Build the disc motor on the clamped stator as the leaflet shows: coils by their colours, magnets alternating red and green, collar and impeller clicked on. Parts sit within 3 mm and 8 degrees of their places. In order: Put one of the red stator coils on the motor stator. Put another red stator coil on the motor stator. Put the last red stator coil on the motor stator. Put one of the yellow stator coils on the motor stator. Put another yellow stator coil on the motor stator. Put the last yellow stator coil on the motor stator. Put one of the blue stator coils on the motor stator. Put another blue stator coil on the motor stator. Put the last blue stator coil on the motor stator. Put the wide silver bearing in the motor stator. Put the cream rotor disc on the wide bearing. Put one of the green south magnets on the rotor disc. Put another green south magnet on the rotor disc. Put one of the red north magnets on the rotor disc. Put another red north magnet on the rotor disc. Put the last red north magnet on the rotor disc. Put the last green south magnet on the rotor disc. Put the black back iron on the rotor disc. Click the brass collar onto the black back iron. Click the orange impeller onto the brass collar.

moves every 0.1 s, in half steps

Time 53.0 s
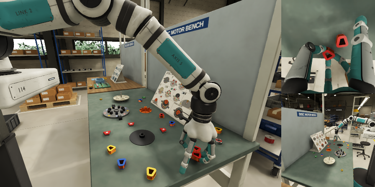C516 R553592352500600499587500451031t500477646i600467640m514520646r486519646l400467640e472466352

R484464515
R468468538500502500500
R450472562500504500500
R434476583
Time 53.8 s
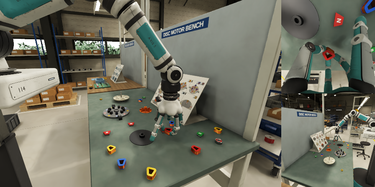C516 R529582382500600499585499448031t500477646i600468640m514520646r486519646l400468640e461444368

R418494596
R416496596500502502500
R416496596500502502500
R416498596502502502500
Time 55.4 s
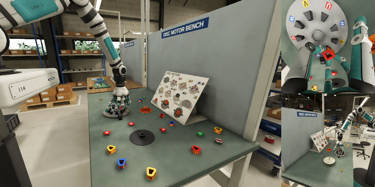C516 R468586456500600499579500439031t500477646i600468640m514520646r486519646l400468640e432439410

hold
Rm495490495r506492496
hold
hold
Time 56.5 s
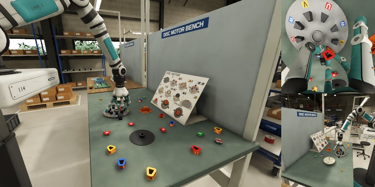C516 R467587455500600500579500439031t500477646i600468640m514519646r487519646l400468640e432440410

R497506496
R498508498
R498508498
R500506498
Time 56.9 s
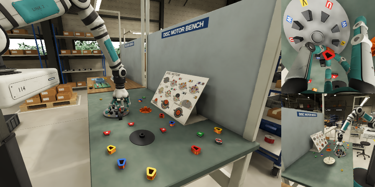C516 R467589455500600500580500439031t500477646i600468640m514519646r487519646l400468640e432441411

R500506498
R498508498
R498508498
R500508498
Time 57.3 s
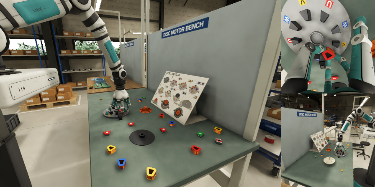C516 R467591455500600500580500439031t500477646i600468640m514519646r487519646l400468640e433443411

R500508498
hold
R498500498
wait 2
R500498498t500509496m495493497r503493497
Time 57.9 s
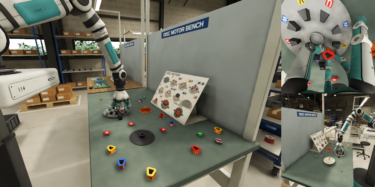C516 R467592455500600500580500439031t500477646i600468640m514519646r487519646l400468640e433444412

R500496498t500503499m498498499r501498499
Rt500499500m501500500r500501500
Rm501500500r500501500
Rm501500500
Rt500499500m501501500r500501500
Rt500497500m502502500r498503500
R498496498t500493500i504499497m504505500r496506500l496499497
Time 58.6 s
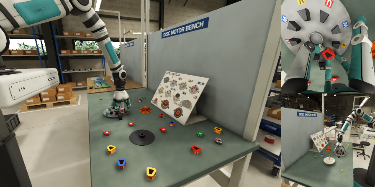C516 R467592455500600500580500439036t500474646i600468640m516521646r486521646l400468640e433444412

R497486496i507498495r495505500l493498495
R497474496t500495500m503504500
R502464498t500496500i506498495l494498495
R510462498t500499500
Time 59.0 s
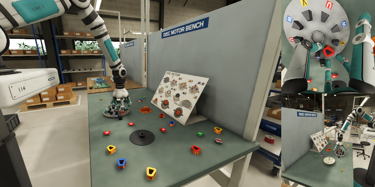C516 R468587455500600500580500439049t500467646i606466636m519526646r481526646l394466636e432440410

R536466496500496500500i504499497l496499497
R564474495500492500500i504499497l496499497
R592480494500488500500i504499497l496499497
R610486493500484500500i504498496l496498496
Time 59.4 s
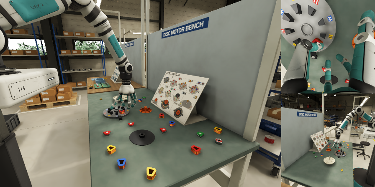C516 R481582455500600500583500444049t500467646i609465633m520526646r481526646l391465633e437440406

R618494489500480500500
R620500487500476500500
R618508481500476498500
R615514473500476498500
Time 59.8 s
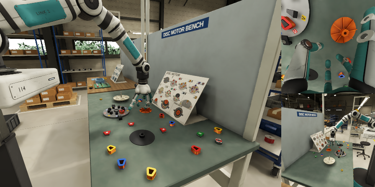C516 R507582452499600500591501459049t500467646i612463630m520526647r481526646l388463629e448452403

R608518467500478498500
R599518464502482498500
R580518468502486498500
R559516475500490498500
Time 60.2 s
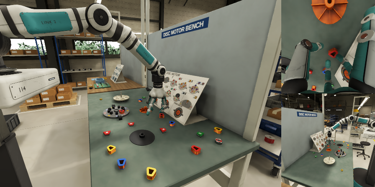C516 R529587445499600500596501472049t500467646i612463629m520526647r481526646l387463629e458467398

R536514483500492498500
R519510491
R505504495
R499500496
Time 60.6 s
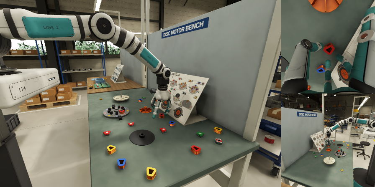C516 R535589443500600500597500476049t500467646i612463629m520526647r481526646l387463629e460474397

hold
hold
R500516498502498500500t500502500m498498500r502498500
R500534498t500506500m496495500r504495500
